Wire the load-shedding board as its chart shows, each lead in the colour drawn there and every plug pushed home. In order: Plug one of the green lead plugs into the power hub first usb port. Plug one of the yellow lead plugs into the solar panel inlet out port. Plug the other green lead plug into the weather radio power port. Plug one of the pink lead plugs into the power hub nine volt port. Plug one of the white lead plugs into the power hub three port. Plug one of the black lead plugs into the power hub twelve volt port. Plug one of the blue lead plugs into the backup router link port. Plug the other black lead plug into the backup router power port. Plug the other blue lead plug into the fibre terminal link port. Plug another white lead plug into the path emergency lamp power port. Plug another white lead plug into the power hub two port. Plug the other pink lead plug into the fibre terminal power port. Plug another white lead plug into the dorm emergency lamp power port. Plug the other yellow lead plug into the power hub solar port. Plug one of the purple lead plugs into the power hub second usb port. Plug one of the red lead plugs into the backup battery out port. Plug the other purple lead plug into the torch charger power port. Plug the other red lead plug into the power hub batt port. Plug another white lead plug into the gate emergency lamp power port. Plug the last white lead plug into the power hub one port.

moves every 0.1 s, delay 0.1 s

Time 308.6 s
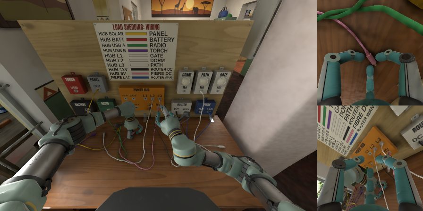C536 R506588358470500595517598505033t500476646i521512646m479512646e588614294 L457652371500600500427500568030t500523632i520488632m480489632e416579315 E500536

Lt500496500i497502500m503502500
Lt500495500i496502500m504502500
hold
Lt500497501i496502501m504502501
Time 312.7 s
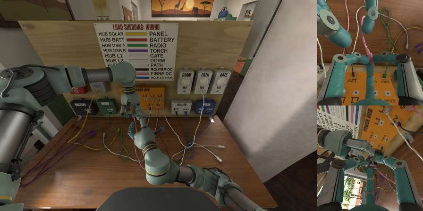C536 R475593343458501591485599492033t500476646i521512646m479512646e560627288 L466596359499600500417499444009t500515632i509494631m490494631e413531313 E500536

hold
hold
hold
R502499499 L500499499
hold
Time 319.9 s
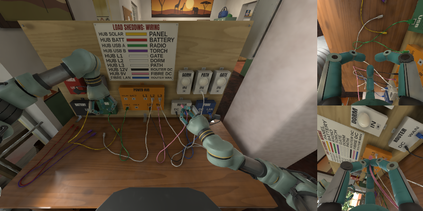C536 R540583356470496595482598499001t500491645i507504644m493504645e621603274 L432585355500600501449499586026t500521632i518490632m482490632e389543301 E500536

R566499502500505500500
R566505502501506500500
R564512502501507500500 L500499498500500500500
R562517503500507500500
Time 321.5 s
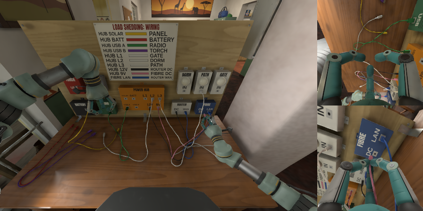C536 R581624382498495600482598505001t500491645i507504644m493504645e618614262 L431584355500600501450499586026t500521632i518490632m482490632e388543301 E500536

R496510513
R498504506
hold
hold
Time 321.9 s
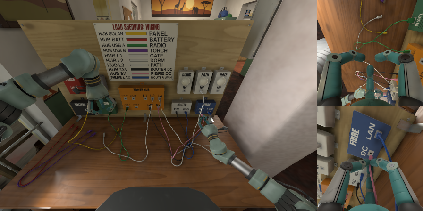C536 R580628387498495600482598505001t500491645i507504644m493504645e613617267 L431584355500600501450499586026t500521632i518490632m482490632e388543301 E500536

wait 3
R499498499 L499499499
hold
hold
R499498499
hold
hold
R500497505500499500500
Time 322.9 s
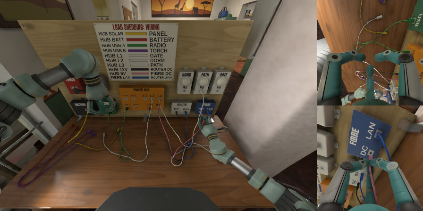C536 R579628387498495600482598504001t500491645i507504644m493504645e613617267 L431585355500600501450499586026t500521632i518490632m482490632e388543301 E500536

R500497510500498500500
R500497512501498500500
R500497511
R500498508
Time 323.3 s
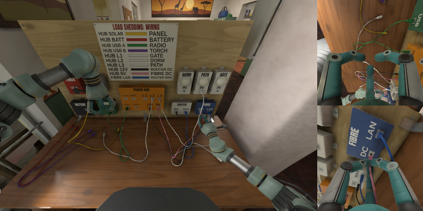C536 R579628390496495600482598505001t500491645i507504644m493504645e612617269 L431585355500600501450499586026t500521632i518490632m482490632e388543301 E500536

R500497507
hold
R500498502
hold
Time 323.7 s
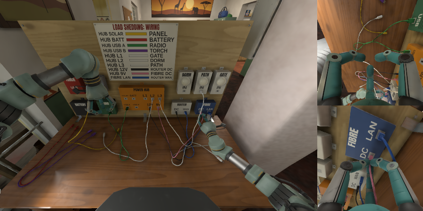C536 R579627393496494600482598505001t500491645i507504644m493504645e611617271 L431584355500600501450499586026t500521632i518490632m482490632e388543301 E500536

hold
R500499503
R500499506
R500498508
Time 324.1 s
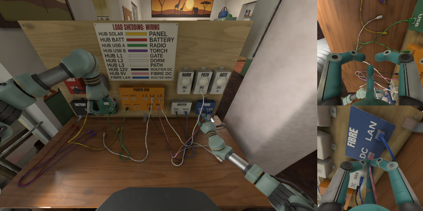C536 R579628393496495600482598505001t500491645i507504644m493504645e610617271 L431585355500600501450499586026t500521632i518490632m482490632e388543302 E500536

R500498510
R500497511
R500497512
hold
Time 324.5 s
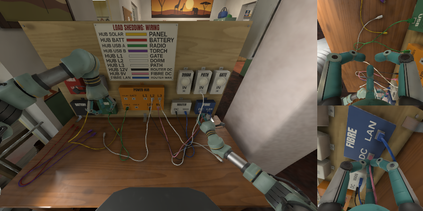C536 R579628396496495600482598505001t500491645i507504644m492504644e609617273 L431584355500600501450499586026t500521632i518490632m482490632e388543302 E500536

R500497507
R500497503
R500497499
R500497497
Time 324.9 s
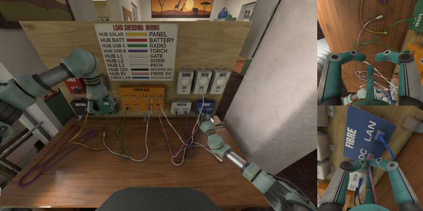C536 R580628395496495600482598505001t500491645i507503643m492503644e609617273 L431585355500600501450499586026t500521632i518490632m482490632e389544302 E500536

R500497495
hold
hold
hold
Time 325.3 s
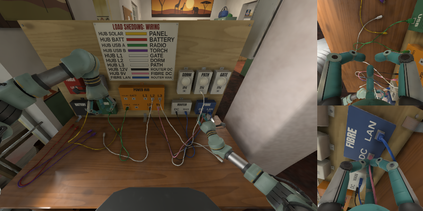C536 R580628394496495600482598505001t500491645i507504644m492503644e610617271 L431585355500600501450500586026t500521632i518490632m482490632e388543301 E500536

R500498498 L497507499500499500500t500502500i502499500m499499500
R500498500t500507496i491495494m510495494 L495517501500497500500
Rt500495500i504502500m497503500 L491531503500494500500
R499497498t500486502i512508503m488508502 L488540504500492500500
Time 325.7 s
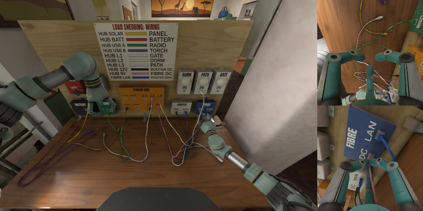C536 R580628394496494600482598505002t500490645i507504644m492503644e610617272 L430588355500600500448500585028t500522632i519489632m481489632e388545301 E500536

R499493489t500485502i514509503m486509502 L486549505500490500500
R500487479i514508503 L485553506500490500500
R501476467t500496500i507504501m495503501 L484555506500489500500
R502466458i502501500 L484556506500489500500
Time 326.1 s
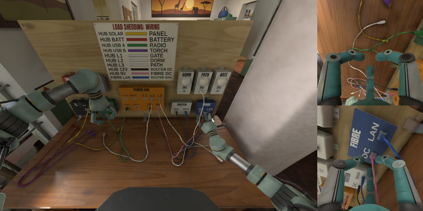C536 R580625390496495600482598505033t500476647i521512647m480512646e612616270 L426605358500600500439500579029t500523632i520489632m481489632e386555300 E500536

R504456453t500501500i499499500 L485557505500490500500
R506452451 L488557504501492500500
R507448453e536464477 L491553503501494500500
R505446455 L494548501
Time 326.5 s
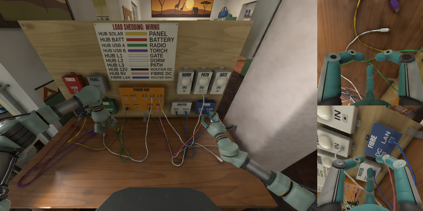C536 R581611375496495600482598505033t500476647i521512647m479512647e624609260 L421625360500600499430501572029t500523632i520489632m481489632e385567299 E500536

R497444461 L497538500
R486443468 L499528499500499501500
R471445480500499499500 L500516499
R459451492500498498500
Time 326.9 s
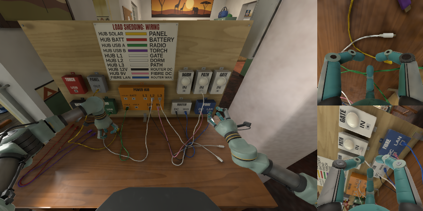C536 R579592362496495600482598505032t500476647i521512647m479512647e633597255 L420638360500600499428500570029t500523632i520489632m481489632e386576298 E500536

R449465509500497496500
R445480523500495494500
R443493532501494492500
R442500535501493491500
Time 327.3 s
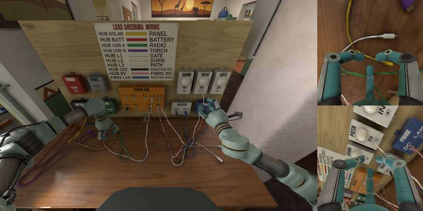C536 R560581368491495600488599504032t500476647i521512647m479512647e623601273 L420640360499600499428500570029t500523632i520489632m481489632e387577298 E500536

R439504529501493491500 L500498499
R437505520500493490500
R435505505500492490500
R436505491500492490500
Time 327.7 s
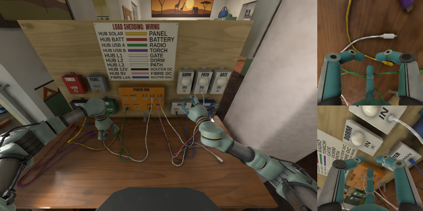C536 R538583376483496598500600504032t500476647i521512647m479512647e609605287 L420639360499600499428500570029t500523632i520489632m481489632e387577298 E500536

R438505476500492491500
R442505466500493491500
R447505462500494492500
R453504463500494492500
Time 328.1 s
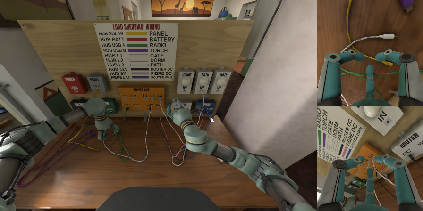C536 R518586366474499597510599504032t500476647i521512647m479512647e597610292 L420639360499600499428500570029t500523632i520489632m481489632e387577298 E500536

R462503469501495494500
R472502477501496496500
R484501486500498498500
R493499493500499499500
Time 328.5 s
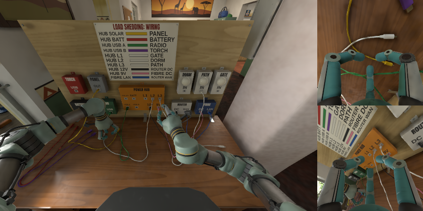C536 R507587358469500595516599505032t500476647i521512647m479512647e590613294 L420639360500600499428500570029t500523632i520489632m481489632e387577298 E500536

hold
R501499498
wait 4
R502499499 L501498499
hold
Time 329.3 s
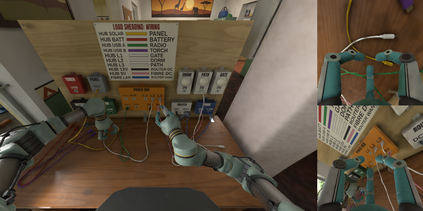C536 R506587357469500595516598505032t500476647i521512647m479512647e588614294 L420639360500600499428500570029t500523632i520489632m481489632e387577298 E500536

L502498499
hold
hold
hold
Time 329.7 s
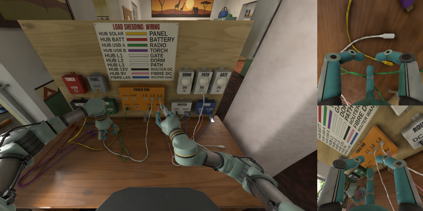C536 R506587357469500595516598505032t500476647i521512647m479512647e589614294 L420639360499600499428500570029t500523632i520489632m481489632e387577298 E500536

L492499504
L482499509
L471500516501500499500
L465502519
L466510519
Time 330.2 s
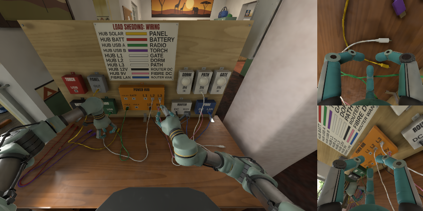C536 R506587357469500595516598505032t500476647i521512647m479512647e589614294 L413640364500600500428500570029t500523632i520489632m481489632e388577299 E500536

L472518515
L483524509
L492525504
L498521500
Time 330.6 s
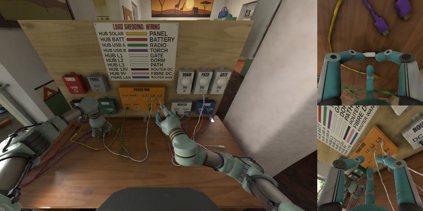C536 R506587357469500595516598505032t500476647i521512647m479512647e589614294 L405646369501600500428501570029t500523632i520489632m481489632e392581300 E500536

L501516498
L501508499
hold
hold
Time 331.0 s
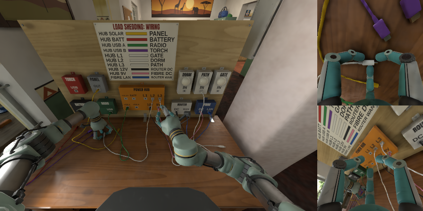C536 R506587357469500595516598505032t500476647i521512647m479512647e589614294 L404652370501600500428500570029t500522632i520489632m481489632e392583300 E500536

Lt500496501i497501501m503502501
Lt500495501i496502501
L501500498m504502501
Lt500496500i496502500m504503500
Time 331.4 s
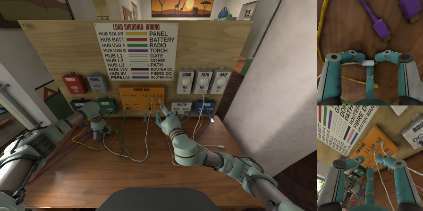C536 R506587357469500595516599505032t500476647i521512647m479512647e589614294 L404652370500600500428500570024t500520632i518490632m482490632e392583300 E500536

Lt500497500i496502500m504503500
Lt500497500i496502500m504503500
Lt500499500i496502500m500500501
Lt500500499i498501499m502501499
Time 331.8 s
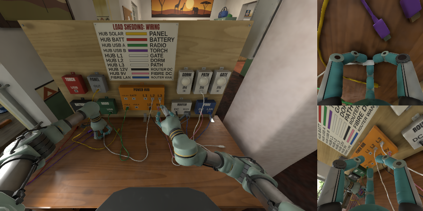C536 R506587357469500595516598505032t500476647i521512647m479512647e588614294 L404652370500600500428500570016t500516633i514492632m486492633e392583300 E500536

Lt500497497i496502496m506503496
Lt500495496i493504494m509505493
Li493503495m509505494
Lt500495498i494502497
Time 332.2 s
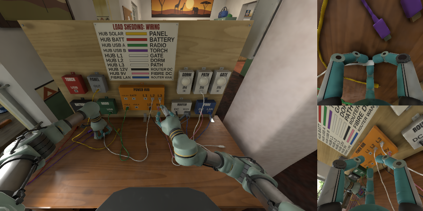C536 R506587357469500595516598505032t500476647i521512647m479512647e589614294 L404652370501600500428500570012t500514631i511495630m487493631e392583300 E500536

Li495501499m508505496
hold
hold
hold
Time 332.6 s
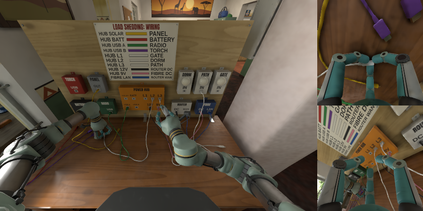C536 R506587357469500595516598505032t500476647i521512647m479512647e589614294 L404652370500600500428500570011t500514631i511495630m487493631e392583300 E500536

L501492499
L501486497
L501481489t500497498i496499498m507506495
L501482477i498498499m505505496
L501487463t500498499
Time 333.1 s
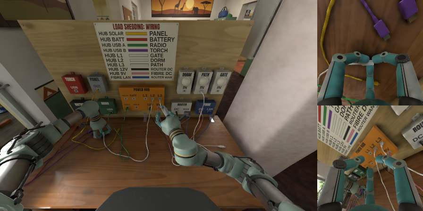C536 R506587357469500595516598505032t500476647i521512647m479512647e589614293 L404648368500600500428500570011t500514631i511495631m487493632e388581297 E500536

L501491454m506505496
L501491449i497498499m506506495
L501486451t500497498i496499499m507506495
L501470461t500496497i495499498m508507494
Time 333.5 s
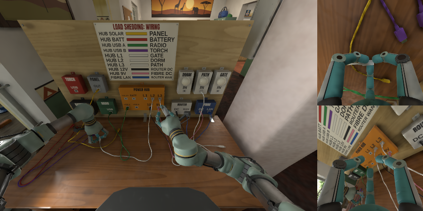C536 R506587357469500595516598505032t500476647i521512647m479512647e589614294 L404645355500600501428499570012t500514632i511495631m487493632e379580289 E500536

L503453475500499500500
L511441490
L521438499500498500500
L535444506m509507493
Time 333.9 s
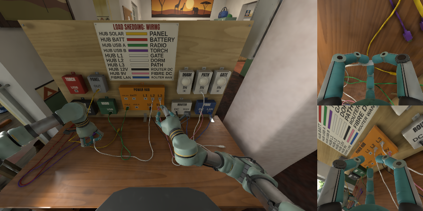C536 R506587358469500595516598505032t500476647i521512647m479512647e589614294 L406630345500600501428499569011t500514631i510495631m487493632e372570283 E500536

R500499498 L547452510500498500500
R493498494500499500500 L556461512t500498499i499497500m507506495
R484497488500498500500 L561466513m506506495
R471495482500496500500 L563470512500499500500m507506495
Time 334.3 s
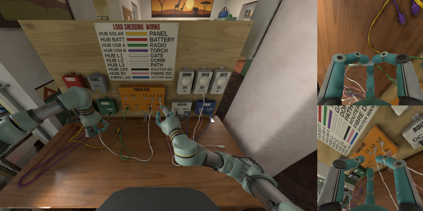C536 R506587357469500595516598505032t500476647i521512647m479512647e588614294 L419616348500600502426499568011t500514631i511495631m487493632e377564291 E500536

R462495476500495500500 L564471512
R454495472500494500500 L564471512501499500500
R450497471500493500500e456508506 L563472513501499500500
R452503475500494500500e460507503 L561473512
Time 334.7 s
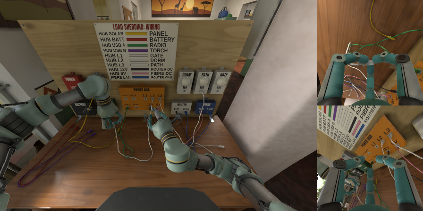C536 R493586350464500593516598506032t500476647i521512647m479512647e577618295 L440606353500600502426499567012t500514631i511494631m487493632e390556303 E500536

R457510481500495500500 L556475511501499500500
R468515489 L546479509
R478516495 L534485506
R488511498 L520490503
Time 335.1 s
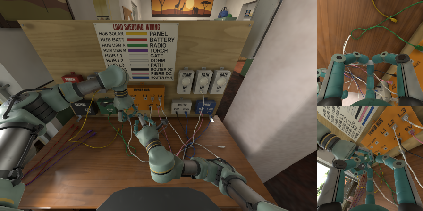C536 R477590343458500591516598507032t500476647i521512647m479512647e563621295 L461598357499600503425498566012t500514631i511494631m487493632e407548314 E500536

R495506499
L503497499
hold
hold
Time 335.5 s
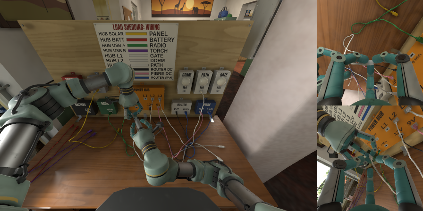C536 R475592343458500591516598507032t500476647i521512647m479512647e562622294 L464596358500600503425498566012t500514631i511494631m487493632e409547314 E500536

hold
R497503505503498501500t500505500i495497500m504497500
R493507510505496502500
R490509514506496503500t500505500i495497500m505497500
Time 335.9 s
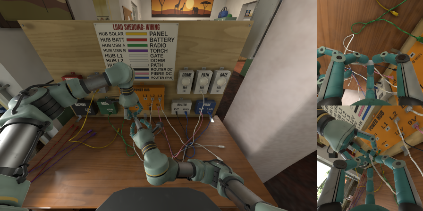C536 R474593344457499590515598509028t500479647i519511647m480511647e563622295 L465596358500600503425498566012t500514631i511494631m487493632e409548315 E500536

R490507515505496503500t500502499i497499499m502499499
R490503515t500507497i491495496m509495496
R492500513502499501500t500503499i496498498m504498498
R495499508t500507497i490494495m510495495
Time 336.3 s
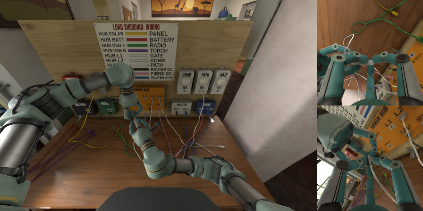C536 R470596350454493588512598514012t500486645i511507645m488507644e565618297 L465596358500600503425498566012t500514631i511494631m487493632e409548314 E500536

Rt500510495i486492492m513493492
Rt500499501i500500501m499501501 Li499498501m507507494
Rt500493503i507504504m493504504
Rt500499501i500500501m500500501
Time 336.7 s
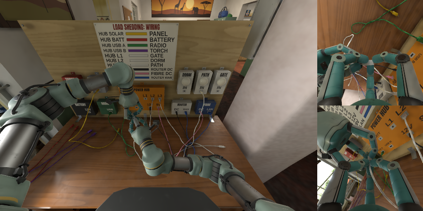C536 R469596351454492588512598515008t500486645i509505644m490506644e564618298 L465596358500600503425498566012t500514632i512494632m487494631e409547314 E500536

Rt500508496i490494494m510494495
Rt500514493i483490489m517490490
Rt500500502i505503503m495503503
Rt500498502i500501501m500501501
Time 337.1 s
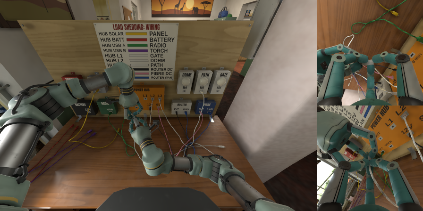C536 R469596351454492588512598515002t500490643i507503643m492504643e564618298 L465596358500600503425498566012t500514632i512493632m487494631e409547314 E500536

Rt500504498i492496496m508496496 Li498498499m507504495
Rt500512493i483490489m517490489
Rt500509495i487493492m513492492
hold
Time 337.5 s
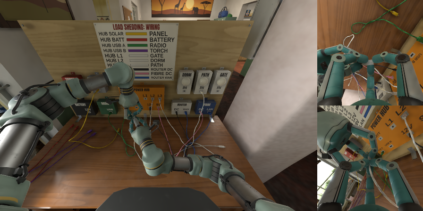C536 R469596351454492588512598515001t500490644i506503644m492504644e564618298 L465596358500600503425498566012t500514632i512493631m487494631e409547314 E500536

Rt500509495m513493492
R499498501i487493492
R498498503t500510495i486493491
R498498503m514492491
